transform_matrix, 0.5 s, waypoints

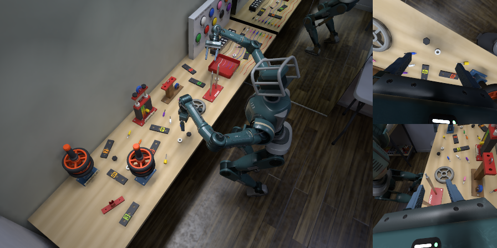R 489 -272 310, -8 80 -59, 99 11 1, 54. L 489 248 212, 0 0 -100, 0 100 0, 110. Base. Camera 150 1148 1521, 21 -55 -81, -94 -34 -1
right matrix: -0.076 0.994 -0.080 0.489 0.584 0.110 0.805 -0.272 0.808 0.015 -0.588 0.310; gripper: 0.054
left matrix: -1.000 0.000 -0.002 0.489 0.000 1.000 0.000 0.248 0.002 0.000 -1.000 0.212; gripper: 0.110
base: 0.000 0.000 0.000

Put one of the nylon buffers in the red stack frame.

right matrix: -0.077 0.994 -0.081 0.488 0.583 0.111 0.805 -0.272 0.809 0.015 -0.588 0.310
left matrix: -1.000 0.000 0.000 0.489 0.000 1.000 0.000 0.248 0.000 0.000 -1.000 0.213
base: 0.090 -0.056 -0.289
